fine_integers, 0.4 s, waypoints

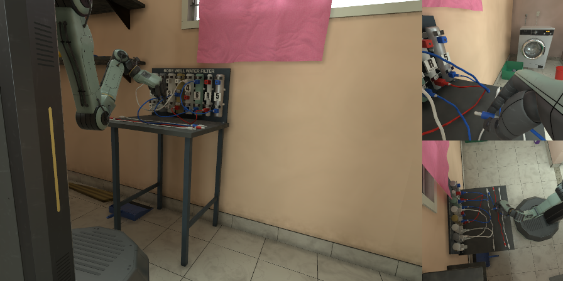R 546 -96 865, 59 -11 -80, -14 -99 4, 0, tips 19 44 149, 21 70 150, 8 54 76, -13 52 68. Base. Camera -565 -648 887, 95 23 -20, 24 -97 5
54560,-9589,86542,29008,-1832,9699,0,1867,4372,14859,2137,7012,15015,793,5400,7563,-1343,5189,6777,0,0,0

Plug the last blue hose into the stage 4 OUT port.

55457,-9981,86050,29085,-1917,9549,0,2161,6276,14230,2424,5178,14354,789,5398,7549,-1342,5197,6779,-13,0,-1
